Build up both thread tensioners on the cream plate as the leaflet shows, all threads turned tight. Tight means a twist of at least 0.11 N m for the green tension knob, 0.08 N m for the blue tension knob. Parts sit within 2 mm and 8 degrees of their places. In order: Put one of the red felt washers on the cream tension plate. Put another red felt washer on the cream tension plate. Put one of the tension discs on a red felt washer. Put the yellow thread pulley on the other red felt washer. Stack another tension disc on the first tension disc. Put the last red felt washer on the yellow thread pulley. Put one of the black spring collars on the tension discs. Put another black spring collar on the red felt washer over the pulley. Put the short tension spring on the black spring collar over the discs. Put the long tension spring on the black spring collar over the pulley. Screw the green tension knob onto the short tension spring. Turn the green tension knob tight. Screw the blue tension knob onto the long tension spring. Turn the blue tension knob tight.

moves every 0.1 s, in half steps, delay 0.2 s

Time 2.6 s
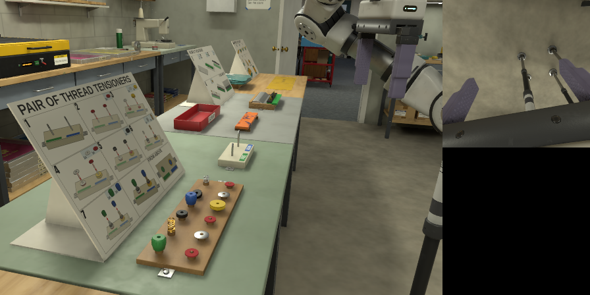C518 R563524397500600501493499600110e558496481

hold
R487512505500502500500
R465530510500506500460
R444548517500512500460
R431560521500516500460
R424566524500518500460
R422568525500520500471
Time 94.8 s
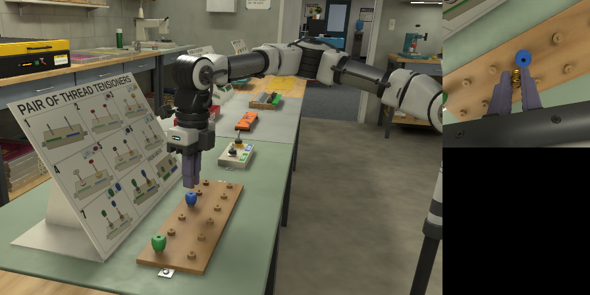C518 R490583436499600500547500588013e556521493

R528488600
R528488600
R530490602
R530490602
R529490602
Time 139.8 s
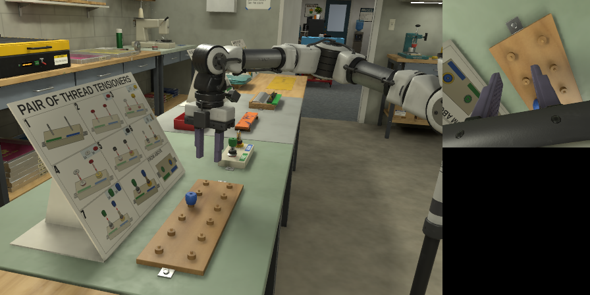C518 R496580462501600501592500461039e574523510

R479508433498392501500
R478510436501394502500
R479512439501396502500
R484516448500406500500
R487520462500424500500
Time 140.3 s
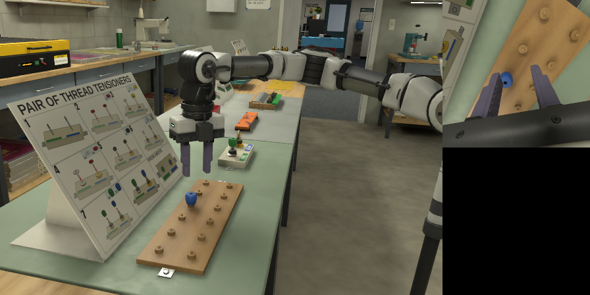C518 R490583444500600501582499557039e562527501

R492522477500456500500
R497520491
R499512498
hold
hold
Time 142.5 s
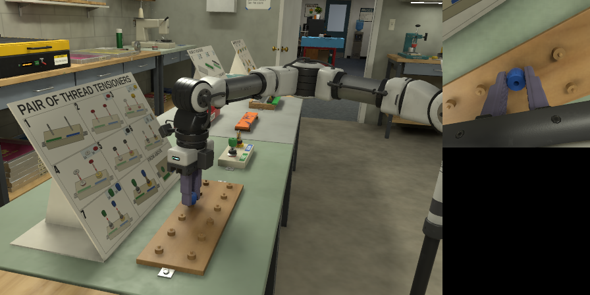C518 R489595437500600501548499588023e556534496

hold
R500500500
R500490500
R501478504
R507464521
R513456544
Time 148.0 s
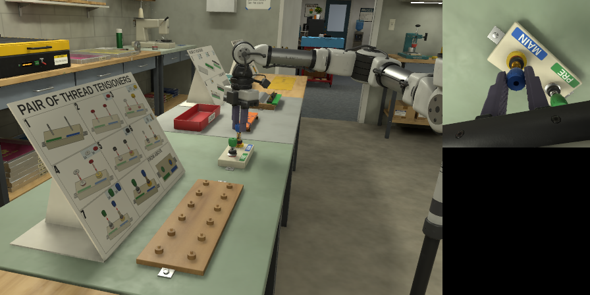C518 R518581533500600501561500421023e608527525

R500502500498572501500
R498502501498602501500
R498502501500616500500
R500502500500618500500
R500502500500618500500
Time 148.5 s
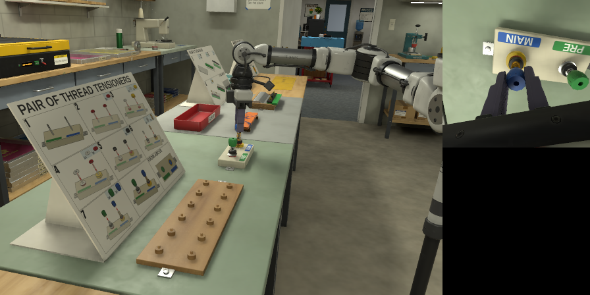C518 R518581533500600500504500400023e608526525

R500502500498618501500e502496499
R498502501498620501500
R498502501498620501500
R498502501498618501500
R498502501498618501500
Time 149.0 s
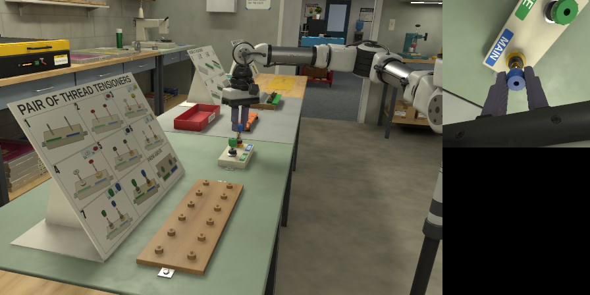C518 R518581533500600501412501453023e608523524

R498502501498618501500
R498502501499612503510
R498502501499582503500e504500501
R500502500498538501500
R500500500500470500500
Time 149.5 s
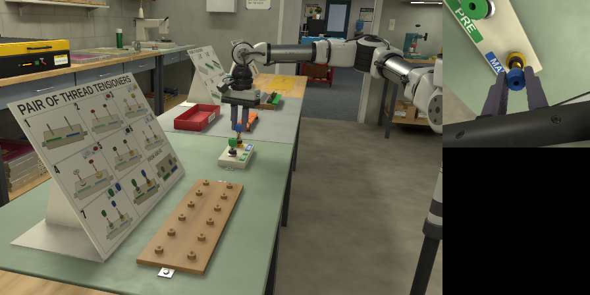C518 R518582533501600501423500563024e607519524

R500500500501410502500
R500500500500384500500
R500500500502382499500
R500500500502382499500
R500500500500380500500
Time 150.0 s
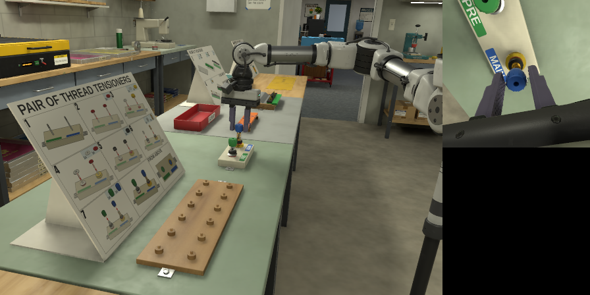C518 R518582533500600500403500523033e608521524

R500500500500380500500
R500500500503382501500
R500500500503382501500
R500500500500382500500
R500500500500382500500
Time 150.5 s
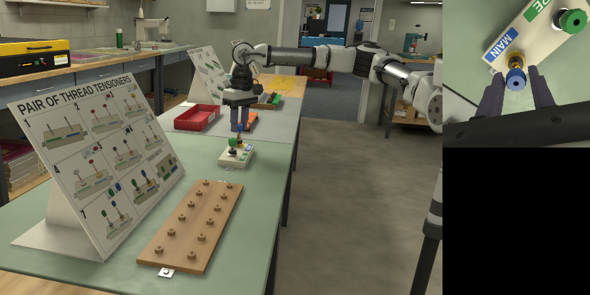C518 R518582533500600501437501422033e608524525

R500500500502380499500
R500500500502380499500
R500500500502382499500
R500500500502382499500
R500500500500382500500
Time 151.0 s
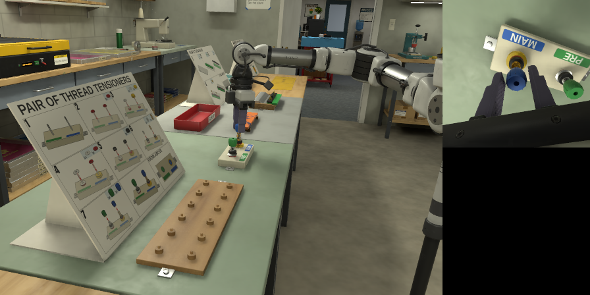C518 R518582533500600501543500410033e608527525

R500500500500382500500
R500500500502382499500
R500500500502380499500
R500500500500380500500
R500502500500382500500
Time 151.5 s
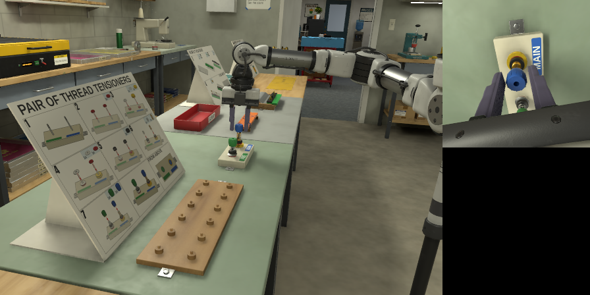C518 R518582533500600501600500510033e608529525

R500502500502388499482
R500500500502420499500
R500498500500456500500
R500500500500480500500
hold
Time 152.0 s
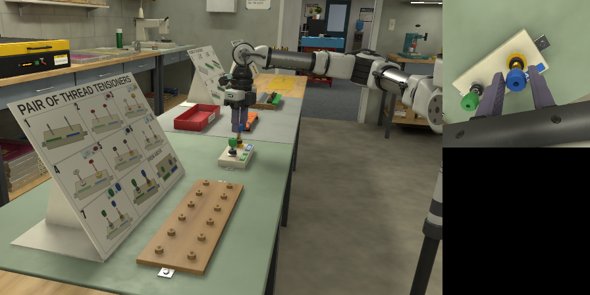C518 R518582533500600501555499584026e608530525

hold
hold
hold
R500500500500550500500
R500500500500600500500
R500500500498618501500
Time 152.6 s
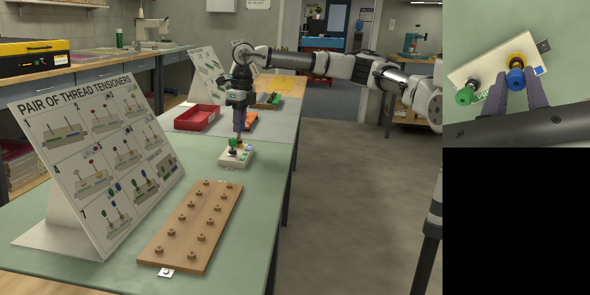C518 R518582533500600500547500588023e608530525

R500500500498618501500e500500500
R500500500498618501500
R500500500498620501500
R500500500498620501500
R500500500499618503500
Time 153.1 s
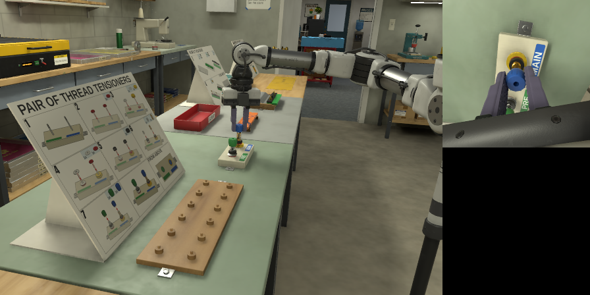C518 R518582533501600501600499493023e607528525

R500500500499618503500
R500500500498620501500
R500500500500620500500e500498500
R500500500500618500500
R500500500498618501500
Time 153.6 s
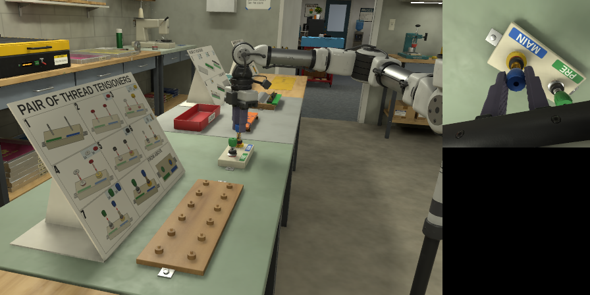C518 R518582533500600500547500411023e608527525

R500500500500618500500
R500500500500618500500
R500500500498620501500
R500500500498620501500
R500500500498618501500
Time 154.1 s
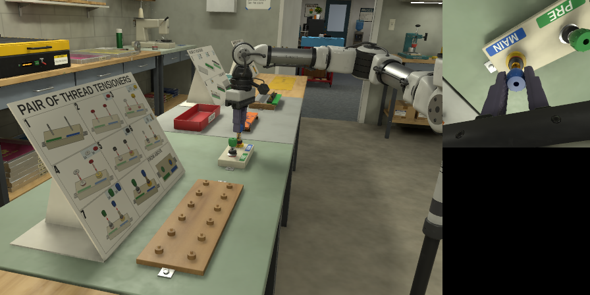C518 R518582533500600501441501419023e608525525

R498500501498618501500e499494498
R498500501498620501500
R498500501498620501500
R498500501499612503510
R500500500499580503500
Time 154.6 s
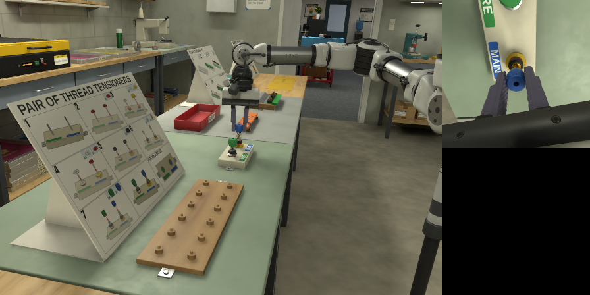C518 R518582533501600501402501519023e608522524

R500500500500536500500
R500500500500470500500
R498500501501412502500
R500500500501386502500
R500500500502380499500
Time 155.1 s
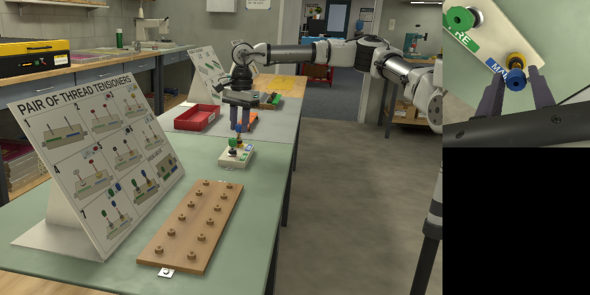C518 R518582533500600500416500554033e608520524

R500500500502380499500
R500500500502382499500
R500500500500382500500
R500500500500380500500
R500500500502380499500
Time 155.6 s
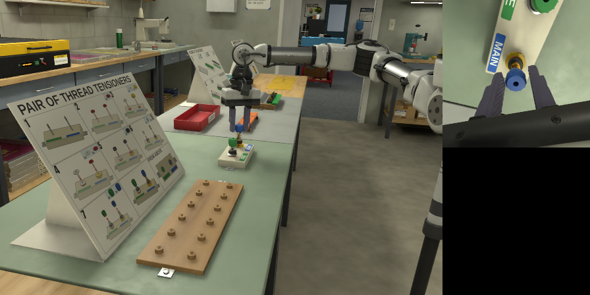C518 R518582533500600501409500458033e608523524

R500500500502382499500
R500500500500382500500
R500500500500382500500
R500500500502382499500
R500500500502380499500
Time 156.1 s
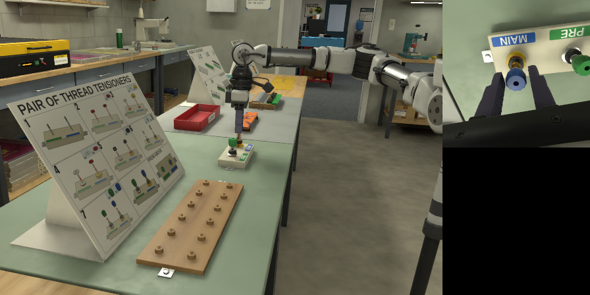C518 R518582533500600500499500400033e608526525

R500502500500380500500
R500502500500382500500
R500500500500382500500
R500498500500382500500
R500500500502382499500
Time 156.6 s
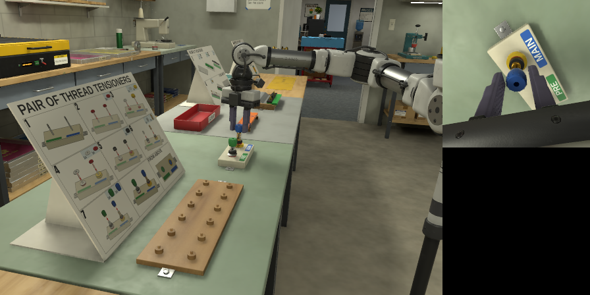C518 R518582533500600500590500455033e608528525

R500500500502382499500
R500500500500380500500
R500500500500386500482
R500500500500420500500
R500500500500456500500
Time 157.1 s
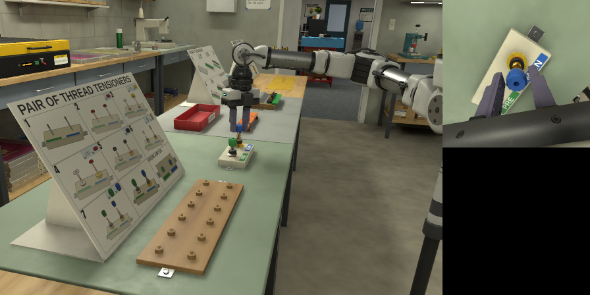C518 R518582533500600500579500561033e607530525

R500500500500482500500
hold
hold
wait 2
R500500500500548500500
R500500500500598500500
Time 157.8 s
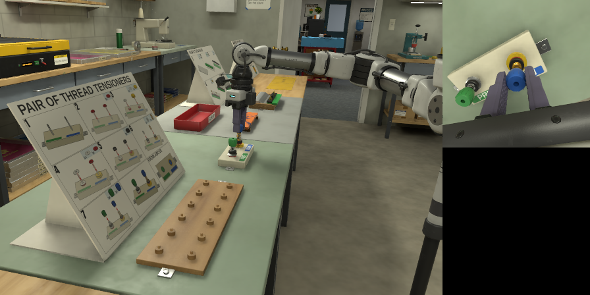C518 R518582533500600500548500588024e607530525

R500500500500616500500e500498500
R500500500500618500500
R500500500498618501500
R500500500498618501500
R500500500498618501500
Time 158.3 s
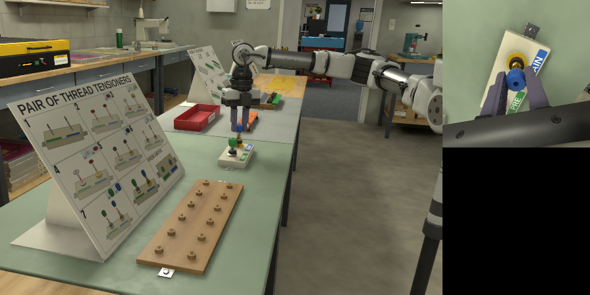C518 R518582533500600501597499526024e607529525

R500500500498618501500
R500500500498618501500e500498500
R500500500498618501500
R500500500499616503500
R498500501499616503500
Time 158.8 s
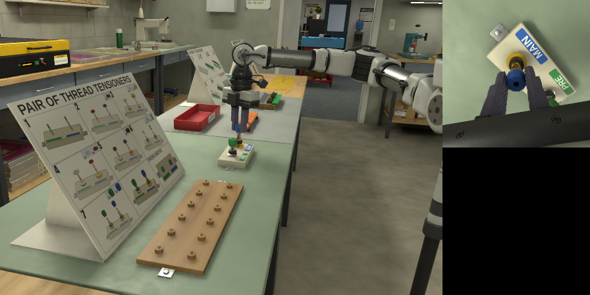C518 R518582533501600501566500425024e608527525

R498500501498618501500
R498500501500618500500e502498499
R498500501500618500500
R498500501498618501500
R498500501498618501500
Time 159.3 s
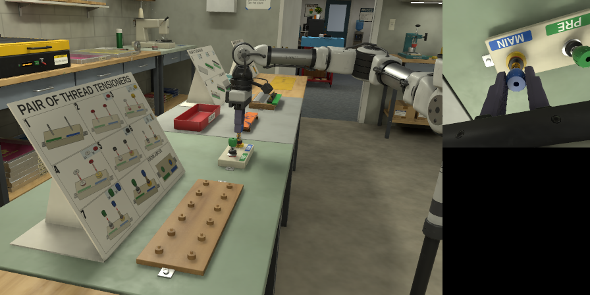C518 R518582533500600501453501412024e608525525

R498500501498618501500
R498500501499618503500
R498500501499618503500
R498500501498618501500
R498500501499618503500
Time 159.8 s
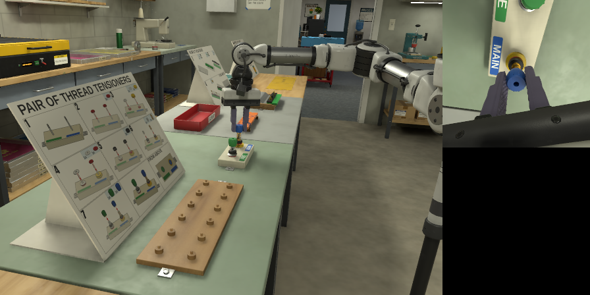C518 R518582533501600501400501493024e608523524

R498500501499618503500e502494499
R498500501499610503510
R500500500499580503509
R500500500499544503500
R500500500500518500500
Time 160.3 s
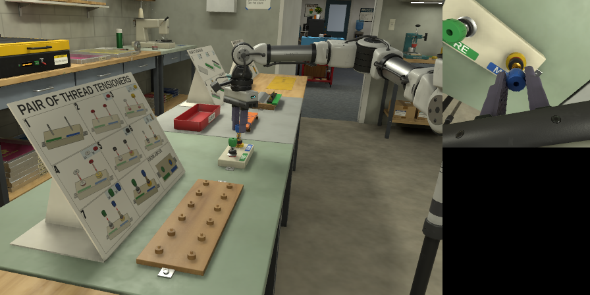C518 R518582533501600501448500585024e607519524

hold
hold
hold
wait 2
R500500500500454500500
R500500500500406500500
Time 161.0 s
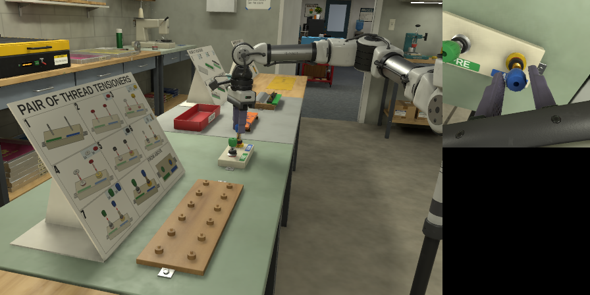C518 R518582533500600501466500594033e608519524

R500502500500388500500
R500502500502388499500
R500500500503386501500
R500500500502386499500
R500500500502388499500
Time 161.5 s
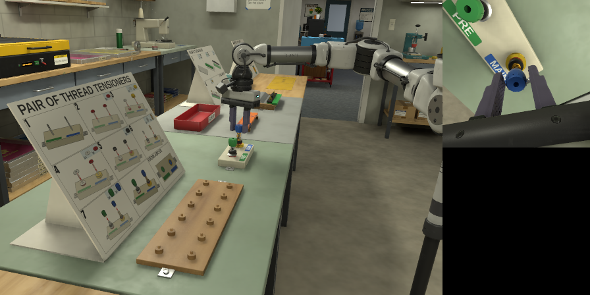C518 R518582533500600500410500544033e608521524

R500500500500388500500
R500500500500386500500
R500500500502386499500
R500500500502388499500
R500500500500388500500
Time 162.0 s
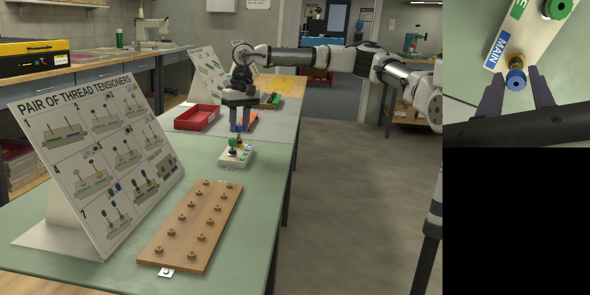C518 R518582533500600500418500442033e608524525

R500500500500388500500
R500500500502386499500
R500500500502386499500
R500500500500388500500
R500502500500388500500
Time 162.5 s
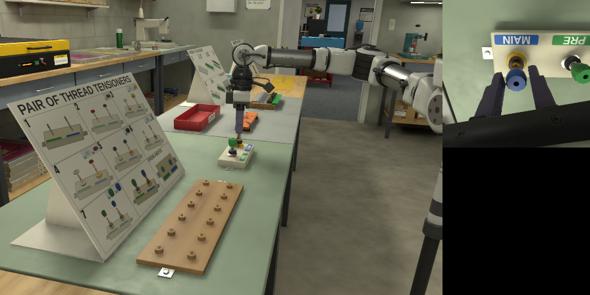C518 R518582533500600501511501401033e608526525

R500502500500386500500
R500500500502386499500
R500498500502388499500
R500500500500388500500
R500500500500388500500
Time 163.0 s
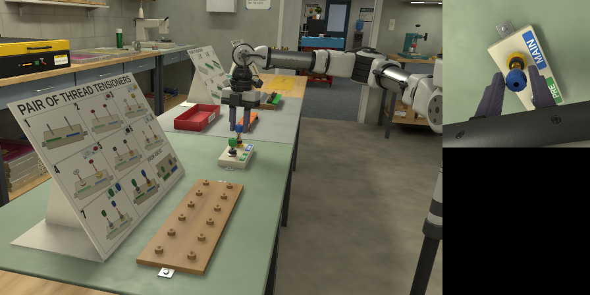C518 R518582533500600501593500462033e608528525

R500500500500386500500
R500500500502386499500
R500500500502388499500
R500500500502394499482
R500500500500422500500
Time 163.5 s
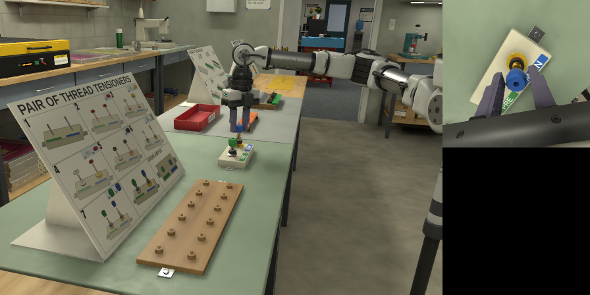C518 R518582533500600501571499571033e608530525

R500500500500456500500
R500500500500482500500
hold
hold
hold
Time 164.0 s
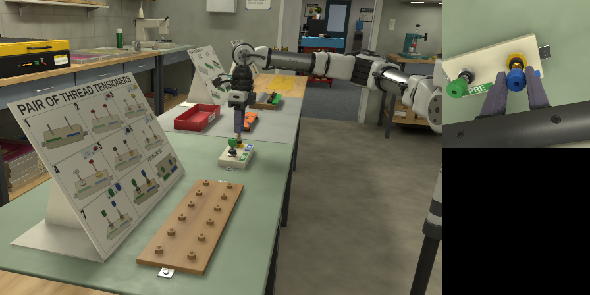C518 R518582533500600500528500596024e608530525

hold
R500500500500546500500
R500500500500594500500
R500500500498612501500e498504501
R500500500498612501500
R500500500498614501500
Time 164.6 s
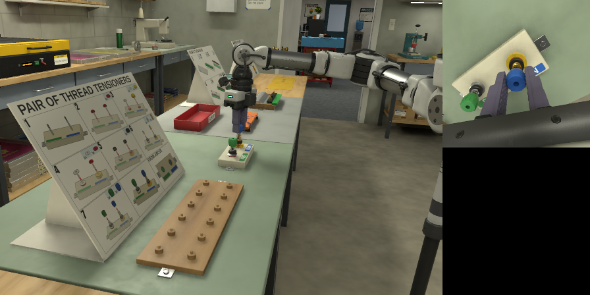C518 R518582533500600501575499567024e608530525

R500500500498614501500
R500500500498612501500
R500500500498612501500
R500500500499614503500
R500500500499614503500
